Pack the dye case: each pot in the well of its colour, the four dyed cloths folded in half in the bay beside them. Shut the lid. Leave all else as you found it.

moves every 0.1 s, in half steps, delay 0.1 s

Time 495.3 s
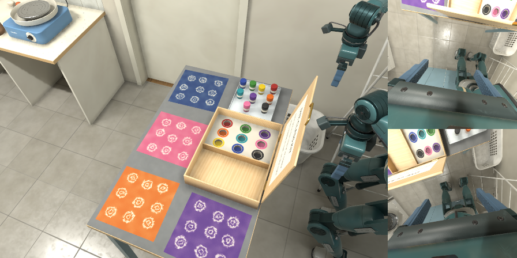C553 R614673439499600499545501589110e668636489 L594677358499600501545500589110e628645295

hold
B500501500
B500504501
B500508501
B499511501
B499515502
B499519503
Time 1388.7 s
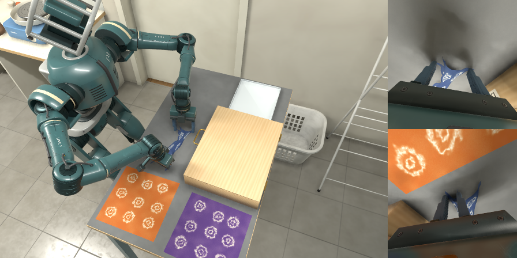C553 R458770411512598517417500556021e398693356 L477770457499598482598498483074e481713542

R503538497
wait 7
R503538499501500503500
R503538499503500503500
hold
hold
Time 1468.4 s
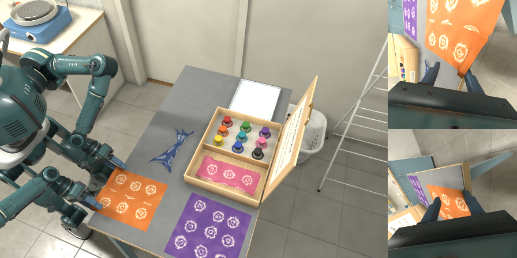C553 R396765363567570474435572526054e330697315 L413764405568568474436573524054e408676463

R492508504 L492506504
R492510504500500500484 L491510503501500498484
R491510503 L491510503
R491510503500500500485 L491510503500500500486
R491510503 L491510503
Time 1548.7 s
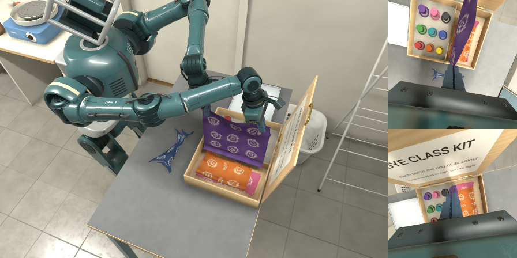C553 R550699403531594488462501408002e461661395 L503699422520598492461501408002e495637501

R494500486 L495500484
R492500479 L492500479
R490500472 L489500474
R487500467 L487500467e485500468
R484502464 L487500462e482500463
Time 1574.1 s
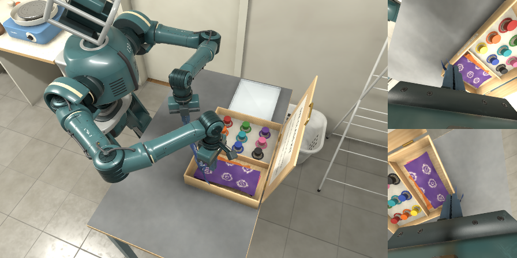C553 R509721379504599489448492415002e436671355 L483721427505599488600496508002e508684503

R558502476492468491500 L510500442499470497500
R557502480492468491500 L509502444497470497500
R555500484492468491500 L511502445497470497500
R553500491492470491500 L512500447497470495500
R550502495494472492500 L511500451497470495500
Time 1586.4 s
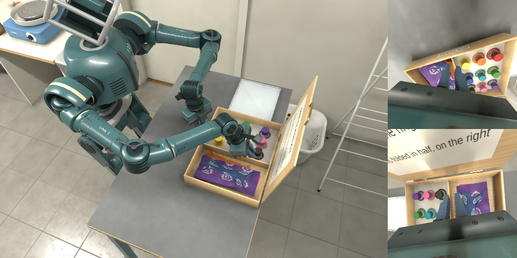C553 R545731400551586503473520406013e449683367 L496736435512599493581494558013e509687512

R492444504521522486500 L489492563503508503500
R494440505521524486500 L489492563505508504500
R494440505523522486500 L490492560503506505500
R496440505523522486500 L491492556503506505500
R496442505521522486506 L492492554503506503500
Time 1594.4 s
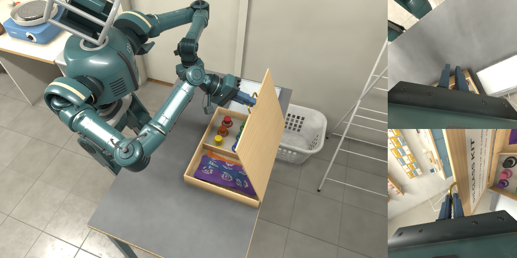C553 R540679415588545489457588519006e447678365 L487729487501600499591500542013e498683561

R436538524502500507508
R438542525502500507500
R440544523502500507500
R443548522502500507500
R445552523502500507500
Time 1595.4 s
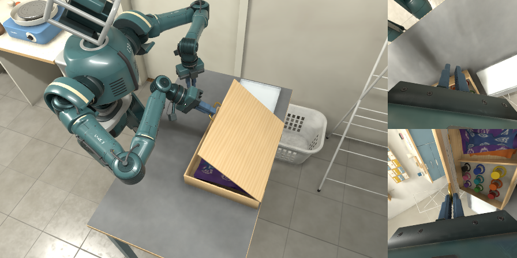C553 R509705428583555490448582523006e443691362 L487729487501600500591500542013e498683561

R464562516503500505500
R469558513503500505500
R474556511503500505500
R478552510
R481548509501500503500
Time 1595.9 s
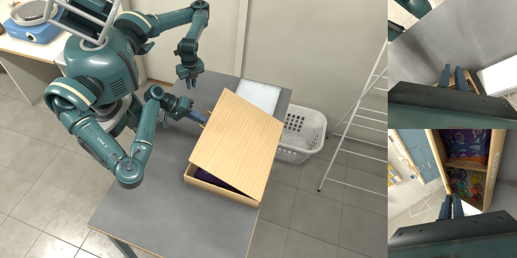C553 R500722431580559491444579524006e441700363 L487729487501600500591500542013e498683561

R483544507503500503500
R486538506503500503500
R488536505501500504500e496510501
R491528503501500503500e503492499
R492524504e508482496
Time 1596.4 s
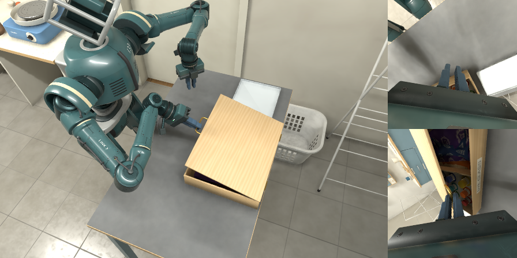C553 R496734433578562492442577525006e439706364 L487729487501600500591500542013e498683561

R493520502501500503500e509480499
R496514501e506484500
R496510501e504490499
R497506501e504494501
hold
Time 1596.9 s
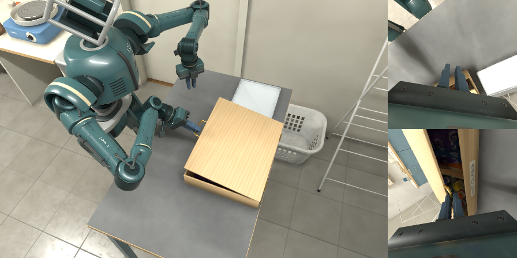C553 R495739433577563492441576525006e440702363 L487729487501600500591500542013e498683561

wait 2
R498498499
R496500501
R496508501500502500500e504496501
R494516500499502502500e509490505
R493520502499502502500e511488505
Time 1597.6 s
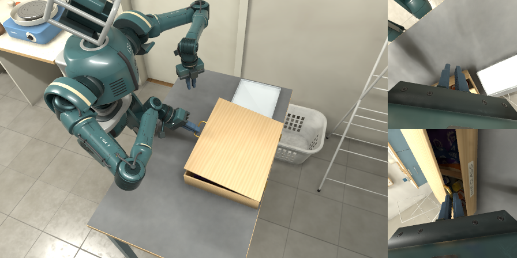C553 R494740434577563492440576525006e441701364 L487729487501600500591500542013e498683561

R493522502499502504500e511490505
R493522502e511488505
R494522500501502503500e509488505
R494520500501502503500e508490507
R494518500499502502500e510490507
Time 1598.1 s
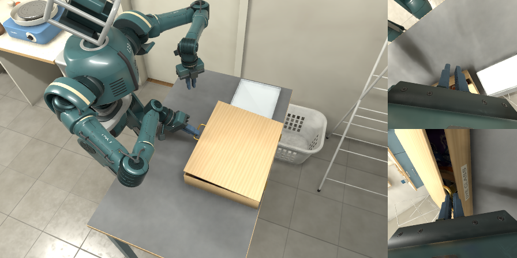C553 R493746434576564491439575526006e444698365 L487729487501600500591500542013e498683561

R496518501499502502500e508496507
R496518501e506498506
R496516501499502502500e506498506
R496514501e506496506
R496512501e505496504
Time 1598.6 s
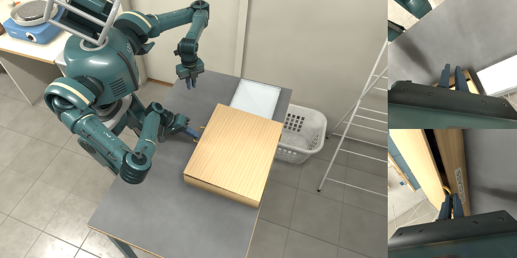C553 R493750434575565489439575526006e446697367 L487729487501600500591500542013e498683561

R496510501501500503500e505496506
R496510501e505496506
R496510501499502502500
R496508501
R496506501
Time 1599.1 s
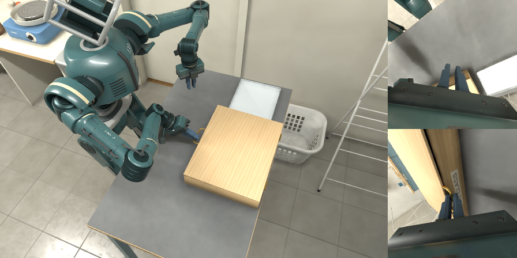C553 R493753434574566489438574526006e447696368 L487729487501600500591500542013e498683561

R496506501
hold
R496502501e504494501
R496502501
hold
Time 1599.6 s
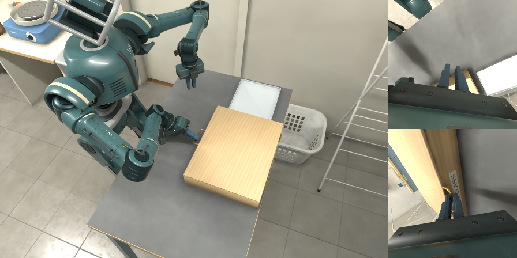C553 R493754434574566488438574526006e447696369 L487729487501600500591500542013e498684561

hold
R498502499501500503510
R498500499 L499500502500500500503
R498496499 L499498502
R496494501 L500498500500500500505
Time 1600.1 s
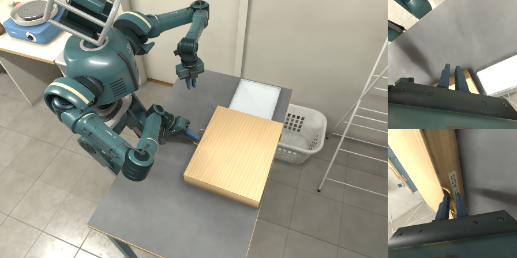C553 R493755434574567489438573527016e447695369 L487729487501600500591500542013e498684561

R491490501 L500496500
R487486502 L502496501500500500504
R487486502 L502494501
R487486502 L499494502500500500505
R480480502 L499494502
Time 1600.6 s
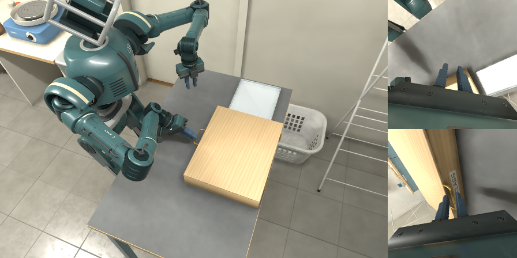C553 R490752434574567489437573527016e447694368 L487728487501600499591500542022e498683561

R475474501499500502507 L501494503500500500507
R472472496500498508500 L502492501
R473472492500496515517 L502490501500500500506
R477470487499494516500 L501490503
R480470483501494517512 L501490503500500500507
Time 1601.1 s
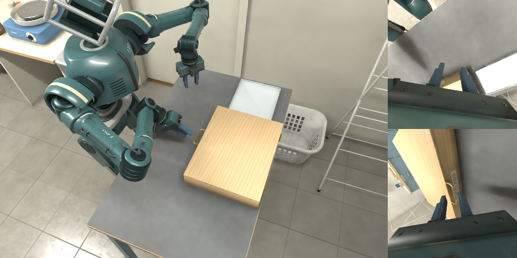C553 R483745434570571490433570526032e446690366 L487726487501600499591500542041e498682562

R481470480501494517500 L499492502
R484470478499494516512 L499492502500500500506
R484472478499494516500 L501492503
R484472478501494517512 L501490503500500500505e499490502
R484470476501494517500 L502492501e500490500
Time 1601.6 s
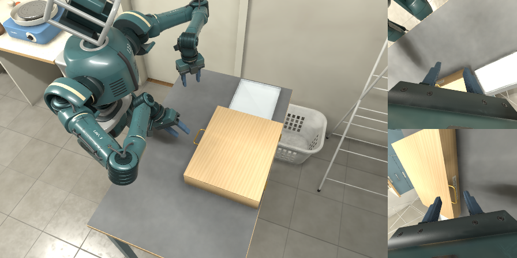C553 R478737428558581493422558521054e440681358 L487723488501600499591500542054e498681562

R484470478500496515508 L500492500500500500504e500492500
R483472480500496515500 L499494502
R485476481500496515500 L501494503500500500503
R489478482500496513500 L502494501
R490480484500496513500 L500494500
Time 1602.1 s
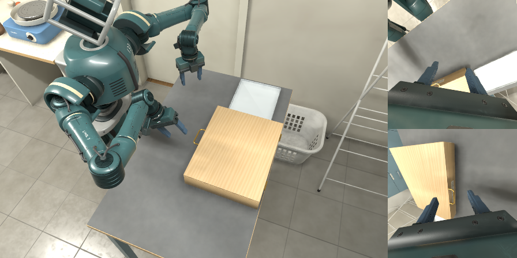C553 R474729423546588496413546517070e432673352 L487721489501600499591500542066e498679563

R490484486501496511500
R491486489500498508500 L500498500500500500504
R494488492500498506500 L500498500
R495490494501498504500
R497494495 L499498502
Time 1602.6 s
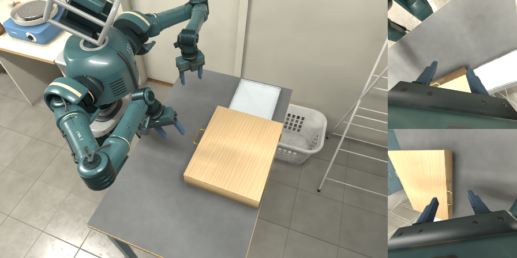C553 R471725419539592498409539515070e427670349 L488720489501600499591500542070e498679563

R499498496499500502500
R499500497
hold
hold
hold
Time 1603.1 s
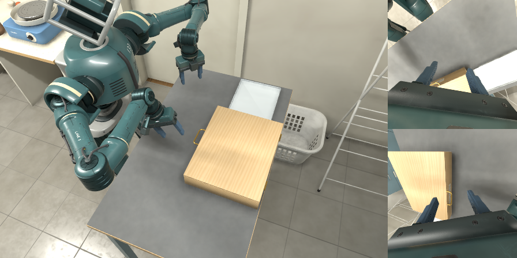C553 R471724418537593498408537514070e426669348 L488720489501600499591500542070e498679563

hold
hold
hold
hold
hold
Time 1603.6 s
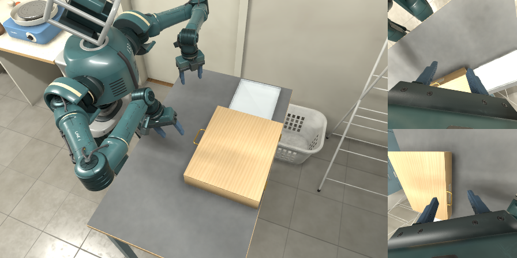C553 R471724418537593498408537514070e426669348 L488720489501600499591500542070e498679563

done
